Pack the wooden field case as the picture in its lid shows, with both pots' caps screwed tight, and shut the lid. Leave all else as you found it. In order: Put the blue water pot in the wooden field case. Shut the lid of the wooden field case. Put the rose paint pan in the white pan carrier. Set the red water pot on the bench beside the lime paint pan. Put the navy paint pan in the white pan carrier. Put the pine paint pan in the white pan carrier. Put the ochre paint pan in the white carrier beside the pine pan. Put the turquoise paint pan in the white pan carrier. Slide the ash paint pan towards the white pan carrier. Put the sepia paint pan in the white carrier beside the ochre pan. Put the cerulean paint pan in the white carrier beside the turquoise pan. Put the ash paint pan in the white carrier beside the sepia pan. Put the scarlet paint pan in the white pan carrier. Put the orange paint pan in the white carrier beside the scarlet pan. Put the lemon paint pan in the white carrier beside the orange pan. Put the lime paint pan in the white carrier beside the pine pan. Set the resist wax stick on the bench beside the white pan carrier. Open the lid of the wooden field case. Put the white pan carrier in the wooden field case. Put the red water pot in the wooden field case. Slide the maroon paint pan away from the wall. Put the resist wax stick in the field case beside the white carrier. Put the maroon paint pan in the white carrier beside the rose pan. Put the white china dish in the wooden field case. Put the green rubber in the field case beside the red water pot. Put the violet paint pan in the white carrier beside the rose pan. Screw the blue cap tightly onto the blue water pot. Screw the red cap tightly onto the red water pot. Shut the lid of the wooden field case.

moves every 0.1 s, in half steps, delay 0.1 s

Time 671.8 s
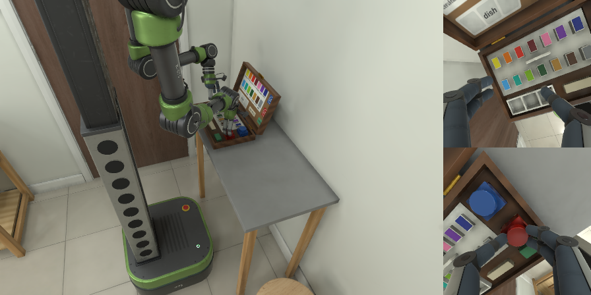C543 R515709505498600497473497404027t500477645i512522646m488521647e473626416 L497697558521597515485519403078t500548645i512453647m488453646e426627507

hold
Rt500506499i500496499m500496499
Rt500501500i500499500m500499500
Rt500499500i500502500m500502500
Rt500498500i500503500m500503500
Rt500497500i500504500m500504500
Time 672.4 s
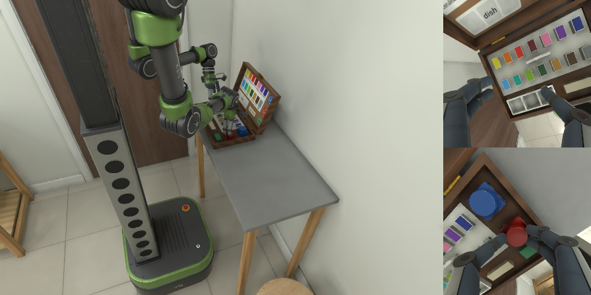C543 R515709504499600497473497404031t500474645i512523646m488522647e473626416 L497697558521597515485519403078t500548645i512453647m488453646e426627507

Rt500494500i500506500m500508500
Rt500493500i500505500
Rt500497500i500504500
hold
hold
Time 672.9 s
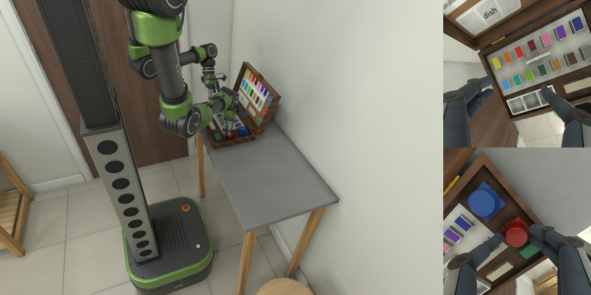C543 R515710504499600497473497404045t500468646i512530646m488530647e473626416 L497696558521597515485519403078t500548645i512453647m488453646e426627507

R500496500500486500500
R499492502500462500500
R499492502498432499500
R499494502500404500500
R497496501500386500500
R497496501502376501500
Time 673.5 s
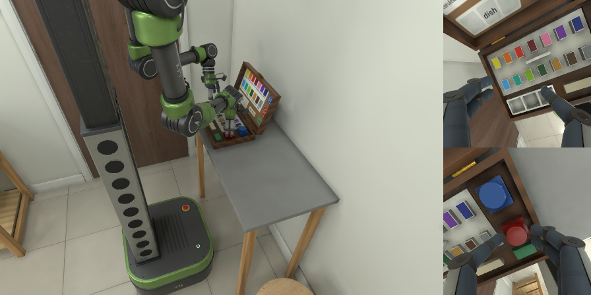C543 R515709504500600496513496401045t500468646i512530646m488530647e476626420 L497696558521597515485519403078t500548645i512453647m488453646e426627507

R496498500502374501500
R496498498501372503500
R498498499501374503500
R499498497499374502500
R497498497500374500500
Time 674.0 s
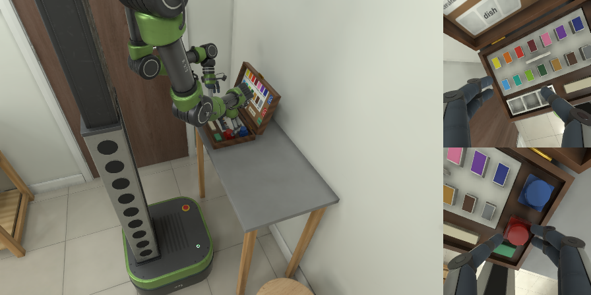C543 R515709505503600498587496451045t500468646i512530646m488530647e484622431 L497697558521597515485519403078t500548645i512453647m488453646e426627507

R497498497500372500500
R498498495497372501500
R500498496497372501500
R500498496498374499500
R501498494498374499500
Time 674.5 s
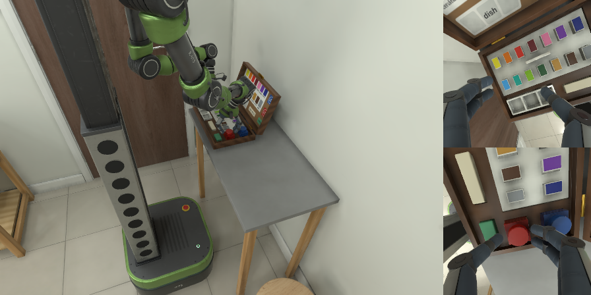C543 R515709504503600502591496542045t500468646i512530646m488530647e489616444 L497697558521597515485519403078t500548645i512453647m488453646e426627507

R499498493498374499500
R500496496498374499500
R500498496498374499500
R501498498498374499500
R502498496498374499500
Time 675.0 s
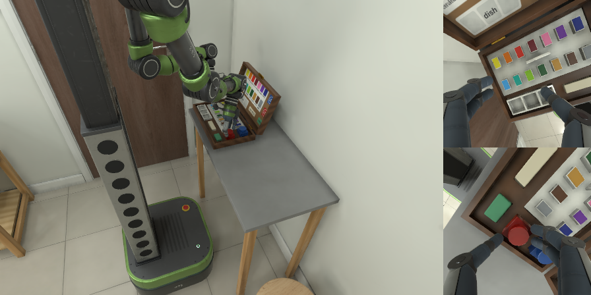C543 R515709504501600504521496598045t500468646i512530646m488530647e485615448 L497697558521597515485519403078t500548645i512453647m488453646e426627507

R502498496498374499500
R501498498500372500500
R501498498500372500500
R501498498501372498500
R501498498501374498500
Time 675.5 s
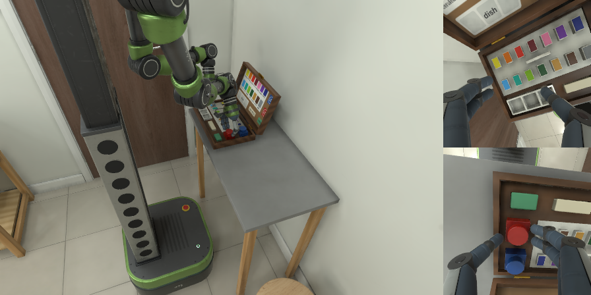C543 R516709504497600503434496575045t500468646i512530646m488530647e478620439 L497697558521597515485519403078t500548645i512453647m488453646e426627507

R501500498501382498500
R501504498501398498500
R500504500501426498500
hold
R498500499503484499500t500505500i500495500m500495500
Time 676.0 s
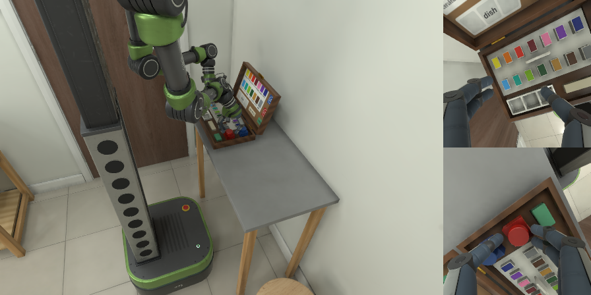C543 R516709504497600500401497509045t500468646i512530646m488530647e475624429 L497696558521597515485519403078t500548645i512453647m488453646e426627507

hold
Rt500505500m500495500
Rt500505500i500496500m500495500
Rt500505500i500496500m500495500
Rt500502500i500499500m500498500
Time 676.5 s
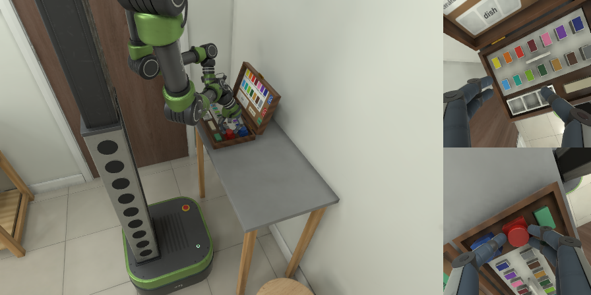C543 R516709504497600501400497506032t500475646i512524646m488524647e474624428 L497697558521597515485519403078t500548645i512453647m488453646e426627507

Rt500508497i500494499m500493498
Rt500514494i500490497m500488496
R499500497500514500500t500514495i500490497
R499500497500538500500t500513496i500489497m500487496
R499500497500568500500
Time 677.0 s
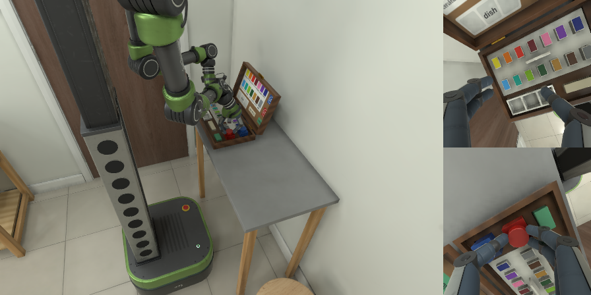C543 R516709504497600501401497513027t500478644i512522646m488523647e475624429 L497696558521597515485519403078t500548645i512453647m488453646e426627507

R498500495500596500500t500510497i500491498m500489497
R498500495500614500500t500509497i500493498m500490497
R498500495500622500500
R498498495497626501500
R497498497497626501500t500510497
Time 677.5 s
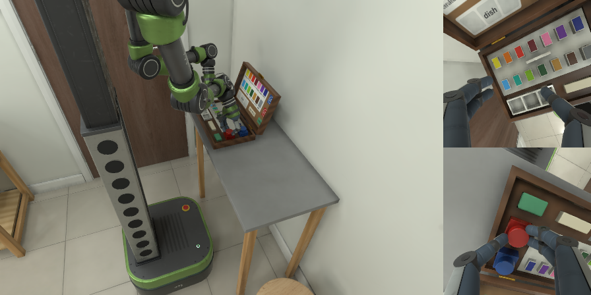C543 R516710504498600504440496580027t500478644i512522646m488523646e479619441 L497697558521597515485519403078t500548645i512453647m488453646e426627507

R495498496497626501500i500492498
R495498496498626499500t500512497i500491498m500488497
R497498497500626500500t500510497i500492498m500489497
R497498497499626502500t500509498i500493498m500490497
R497500497499626502500
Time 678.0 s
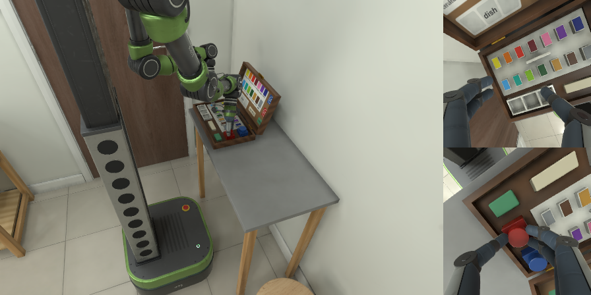C543 R515710504502600504529496596027t500478645i512522646m488523646e487615448 L497697558521597515485519403078t500548645i512453647m488453646e426627507

R496500498499628502500t500510497i500492498
R498500499500628500500t500511497m500489497
R498500499500628500500t500512496i500491497m500488496
R498500499502626501500t500511496
R498500499502626501500m500489497
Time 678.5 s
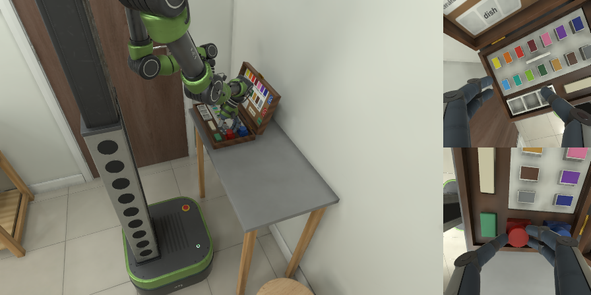C543 R515710504504600500594496534027t500478645i512522646m488523646e489617443 L497697558521597515485519403078t500548645i512453647m488453646e426627507

R498500499502626501500t500511497
R500500500502628501500
R500500500503628499500
R500500500503628499500
R501500498503628499500
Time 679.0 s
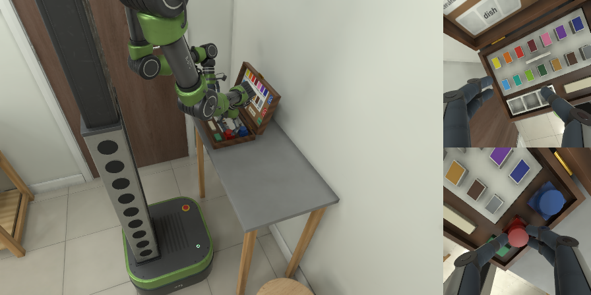C543 R515710505502600497583496445027t500478645i512522646m488523646e483623430 L497697558521597515485519403078t500548645i512453647m488453646e426627507

R501500498503628499500
R501500498501628498500
R503500499502628496500
R503500499503604497500
R500500500503564497500
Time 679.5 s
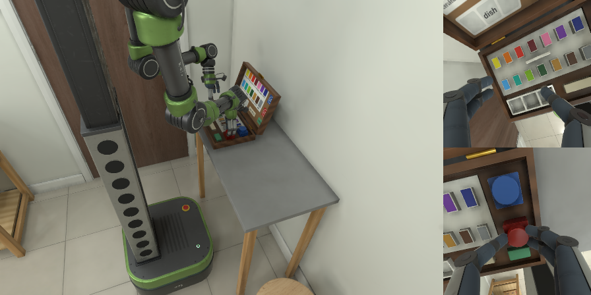C543 R515710505499600495507496400027t500477645i512521646m488523646e475626420 L497697558521597515485519403078t500548645i512453647m488453646e426627507

hold
Ri500493498
hold
R499500497
R499500497500506496500
R500500496499526497500
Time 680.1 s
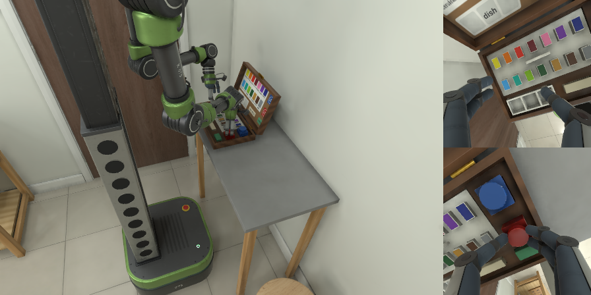C543 R515710505498600497495497400027t500477645i512522646m488523646e474626418 L497697558521597515485519403078t500548645i512453647m488453646e426627507

R502500496499546497500
R501500498501542498500
R501500498
R499500497501510498500
hold
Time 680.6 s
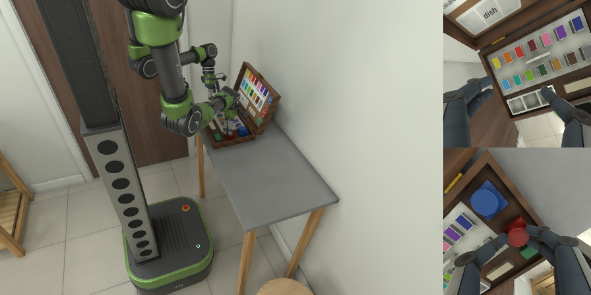C543 R516710505498600497474497403027t500477645i512522646m488522646e473626417 L497697558521597515485519403078t500548645i512453647m488453646e426627507

Rt500511496m500490497
hold
Rt500505499i500497500m500495499
Rt500500501i500500501m500499500
Rt500498500i500502500m500501500
Rt500498500i500502500m500503500
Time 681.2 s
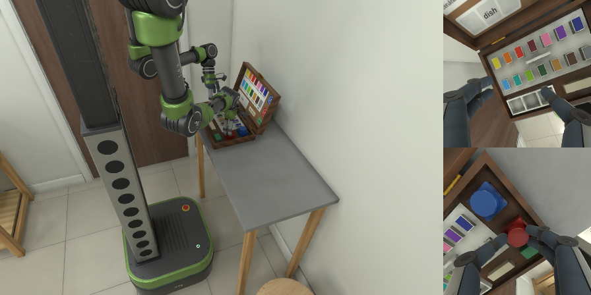C543 R516710505498600497473497404030t500476646i512523646m488523647e473626417 L497696558521597515485519403078t500548645i512453647m488453646e426627507

R501500498t500497500i500504500m500504500
Rt500494500i500506500m500506500
Rt500494500
Rt500494500
Rt500498500
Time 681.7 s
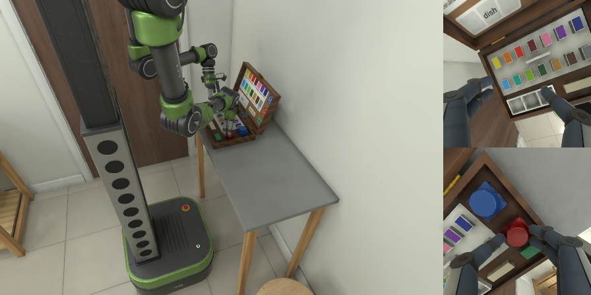C543 R516710505498600497473497404042t500469645i512529646m488529647e473626417 L497697558521597515485519403078t500548645i512453647m488453646e426627507

hold
Rt500501500
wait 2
Ri500501500m500501500
hold
R498496499499490497500
R496494498499468497500
R496492498499442497500
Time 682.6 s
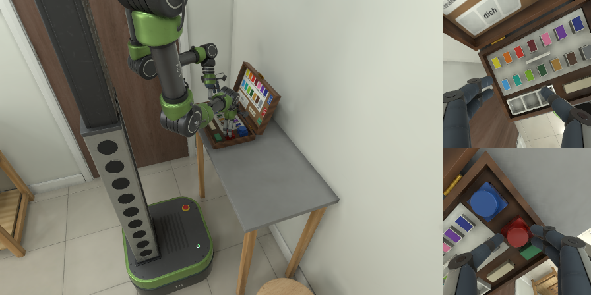C543 R516710505499600496479496402044t500469645i512530646m488530647e473626417 L497697558521597515485519403078t500548645i512453647m488453646e426627507

R496494498500418500500
R498498499500410500500
R497502501502416501500
R497504501502438501500
R498502499502464501500
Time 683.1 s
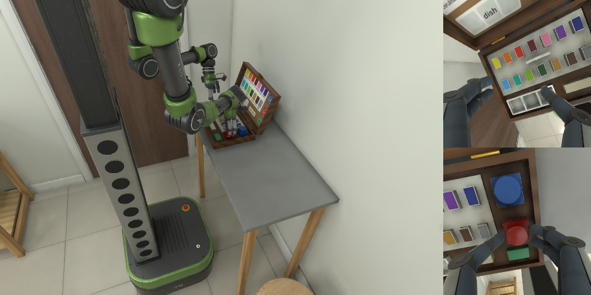C543 R515710505502600497535496406044t500469645i512530646m488530647e477625421 L497697558521597515485519403078t500548645i512453647m488453646e426627507

Rt500505500i500496500m500495500
hold
Rt500505500i500496500m500495500
Rt500505500i500496500m500495500
Rt500504500i500496500m500495500
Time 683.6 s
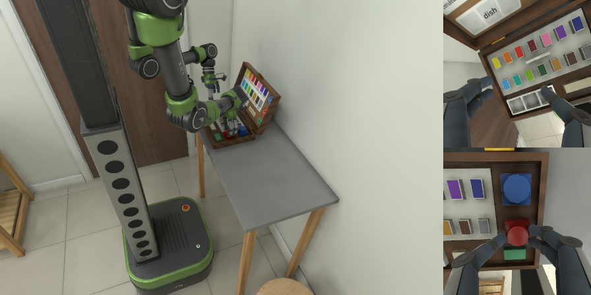C543 R515710505502600497541497409033t500475645i512526646m488525647e477625422 L497696558521597515485519403078t500548645i512453647m488453646e426627507

Rt500503500i500496500
Rt500504499i500498500m500498499
Rt500511496i500494498m500493497
Rt500517494i500489497m500488496
Rt500515495
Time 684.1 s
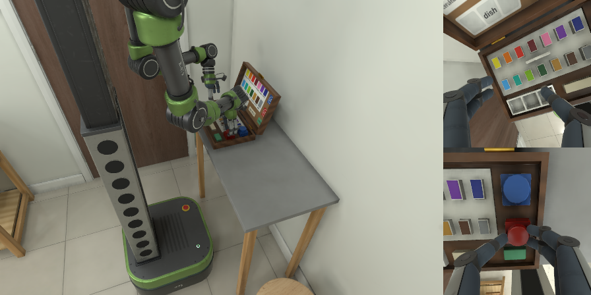C543 R515710505502600497541496409028t500478645i512524646m488522646e477625422 L497697558521597515485519403078t500548645i512453647m488453646e426627507

R498498499500512500500i500488497m500488497
R501498498500532500500
R501500498500558500500
R502500496500582500500t500513496i500489497
R501500498501590498500i500490497m500489497
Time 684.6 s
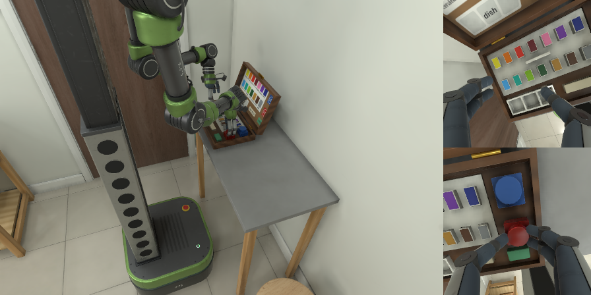C543 R515710505501600496515496401027t500478645i512523646m488522646e475626420 L497697558521597515485519403078t500548645i512453647m488453646e426627507

R501500498501584498500t500512496i500491497m500490497
R499498497503564499500t500512496i500493498
Rt500511497i500495499
R496500498500518500500i500496499
Ri500497499m500487496
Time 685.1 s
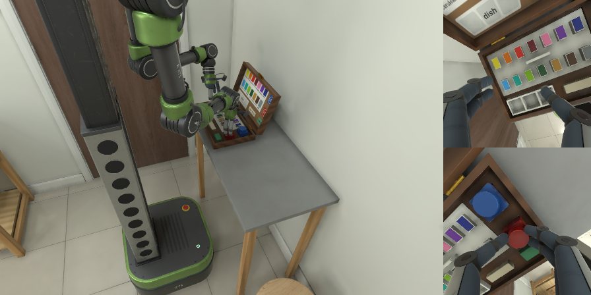C543 R516710505500600497474497403027t500478645i512520646m488524647e473626417 L497697558521597515485519403078t500548645i512453647m488453646e426627507

Rt500510497
Ri500498499
Rt500507498m500490497
Rt500502499i500499500m500497499
Rt500499500i500501500m500501500
Rt500498500i500502500m500502500
Rt500497500i500503500m500503500
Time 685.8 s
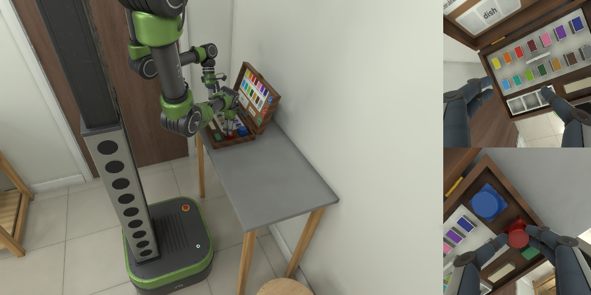C543 R516710505500600497473497404030t500476645i512523646m488526647e473626417 L497697558521597515485519403078t500548645i512453647m488453646e426627507

Rt500496500i500503500m500504500
Rt500493500i500506500
hold
Ri500504501
hold
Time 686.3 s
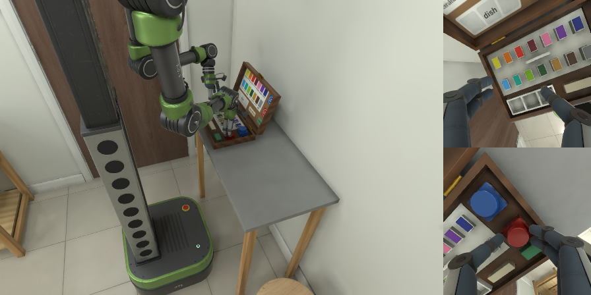C543 R516710505499600496473496404044t500469645i512530647m488530647e473626417 L497697558521597515485519403078t500548645i512453647m488453646e426627507

Rt500500501
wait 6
R498500495
hold
hold
hold
R502478490 L505478498510510491500t500495500i500504500m500505500
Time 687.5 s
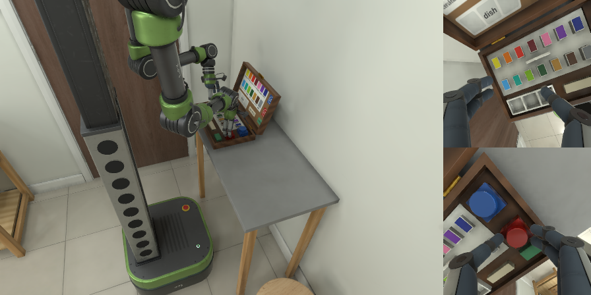C543 R516710505500600496473496404044t500469646i512530647m488530647e473626417 L497696558521597515485519403078t500548645i512453647m488453646e426627507

R507458479 L512458497521522481500i500505500
R518450447 L520446493533534475500t500495500i500505500m500505500
R529456417 L526446490542544474500t500495500i500505500m500505500
R538468392503500499500 L537448490543554481500t500496500i500505500m500504500
R543474384 L543450490543560490500t500497500i500502500
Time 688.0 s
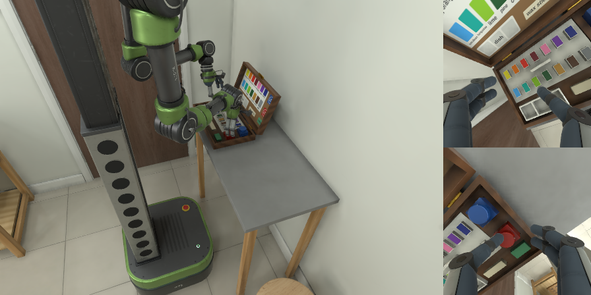C543 R520702493500600497473497404044t500469646i512530647m488530647e468627408 L502687557540587528467543416064t500541645i512460647m488460646e419626501

R545482380 L550454495542562498500t500492499i500506499m500506499
R546484383 L550458495542562503500t500497500i500502500m500502500
R544486382501500498500 L550460495543562506500t500501500m500500501
R542486383 L550460495544562508500m500498501
R541486385503500499500 L550460495543560512500
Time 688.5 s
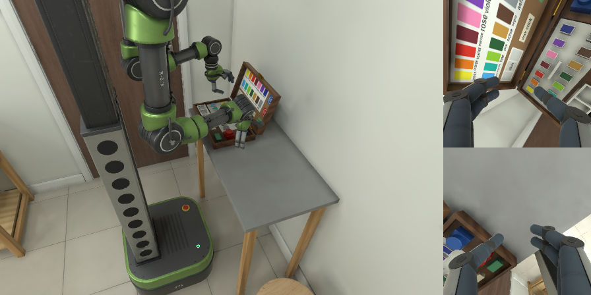C543 R530698468500600499473499404044t500469646i512530647m488530647e458626399 L513678557553578532435562456059t500538645i512462647m488462647e419626504

R538488392 L551462493541560516500
R532490411 L551462493540560517500
R523494436 L553462494540560517500
R513496464 L552462496540560517500
L552462496540558519500
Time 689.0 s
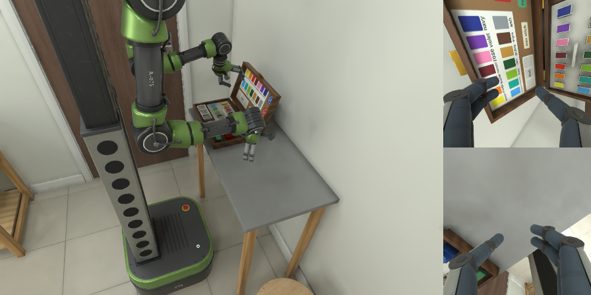C543 R537697451500600500473500404044t500469646i512530647m488530647e454626400 L525670555558575530420559508059t500539645i512462647m488462647e425627508

R500498496 L552462496536558527500
L550462495531558533500
L552460496530560537500
L551462498527560538500
L551462498522560540500
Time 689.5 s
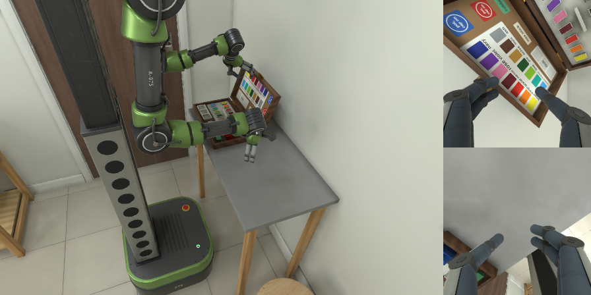C543 R537696450500600500473500404044t500469646i512530647m488530647e454626400 L536662555552582524424533555059t500539645i512462647m488462647e438627511

L549462497519560541500
L550462495515562541500
L547464496512562542500
L547464496507562544500
L545466497502560546500
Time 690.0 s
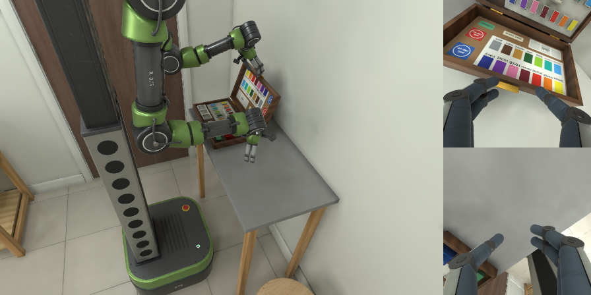C543 R537696450500600500473500404044t500469646i512530647m488530647e453626400 L546655554533593514451505587059t500539645i512462647m488462647e454623514

L542468498494556550500
L538474499489548552500
L528492501488536543500
L517508501491524531500
L504516500495512517500
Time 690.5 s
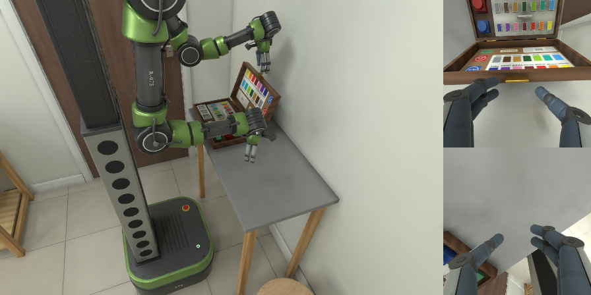C543 R537697450500600500473500404044t500469646i512530647m488530647e453626400 L553652554503600501481499598059t500539645i512462647m488462647e472616518

L499514497
hold
hold
hold
hold
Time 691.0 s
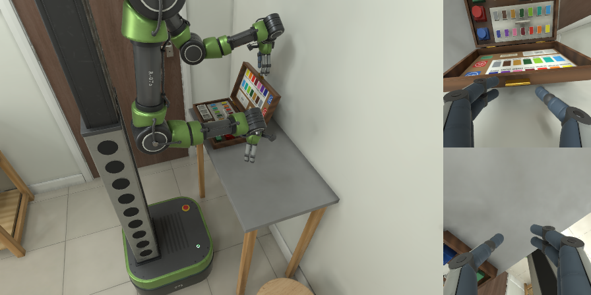C543 R537696450500600500473500404044t500469646i512530647m488530647e453626400 L553654553500600500483500599059t500539645i512462647m488462647e474615519

hold
hold
L497498501
R497498501
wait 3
L496512500
L491524501
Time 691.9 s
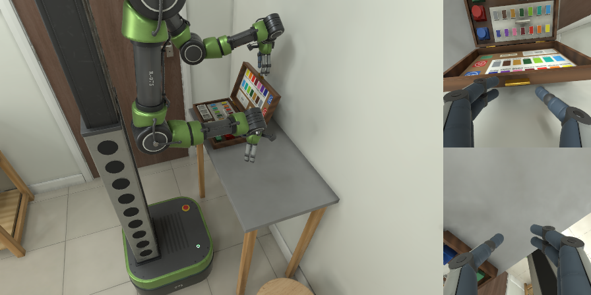C543 R537696450500600500473500404044t500469646i512530647m488530647e453626400 L554654554500600500483500599059t500539645i512462647m488462647e473615519

L487534499
L490532498
L492522499
L494514498
hold
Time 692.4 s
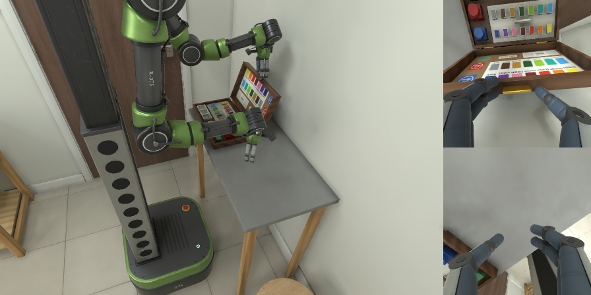C543 R537696450500600500473500404044t500469646i512530647m488530647e453626400 L552660554500600500483500599059t500539645i512462647m488462647e471617518

hold
hold
Lt500492501i500508500m500509500
Lt500498500i500501500m500502500
Lt500493499i500506499m500506499
Lt500487497i500511498m500511498
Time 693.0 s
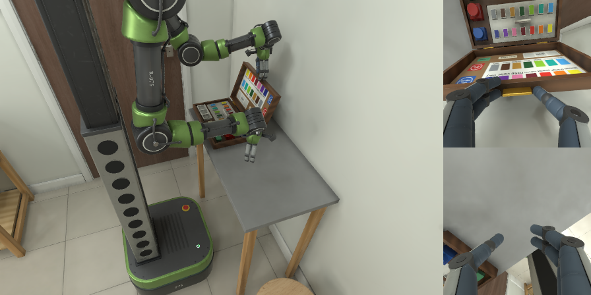C543 R537696450500600500473500404044t500469646i512530647m488530647e453626400 L552660553500600500483500599052t500535645i512466647m488466647e471617518

Lt500483496i500514497m500514497
hold
Lt500484496i500508499m500514497
Lm500515497
Lm500516497
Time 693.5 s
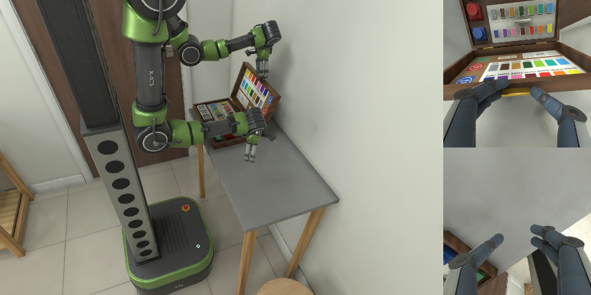C543 R537696451500600499473500404044t500469646i512530647m488530647e453626400 L552660554500600500483500599037t500529644i512481644m488469646e471617518

hold
hold
L488494493501500498500
L475490487502500494500
L454484480504500491500
L438480473506500487500
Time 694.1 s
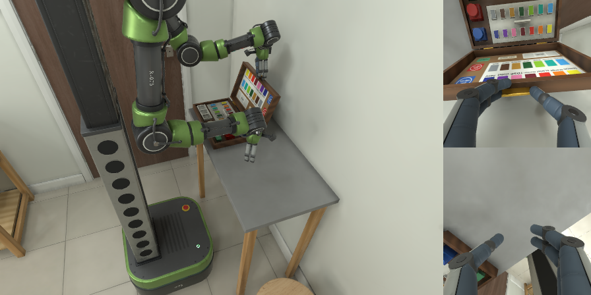C543 R537696451500600499473500404044t500469646i512530647m488530647e453626400 L550660553502600501483500599036t500529644i512482644m488469646e467619517

L417480466507500483500
L404484461506500481500
L394490457507500479500
L391498455509500480500
L389508454508500482500
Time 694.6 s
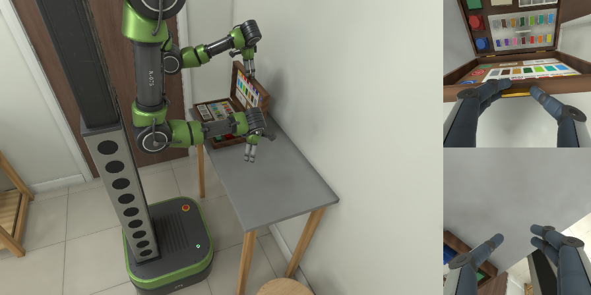C543 R537696450500600500473500404044t500469646i512530647m488530647e453626400 L532657547515599505483497598036t500529644i512483644m488469646e442626511

L389516454506500485500
L393526456
L394534457
L398544458501500498500
L403552458
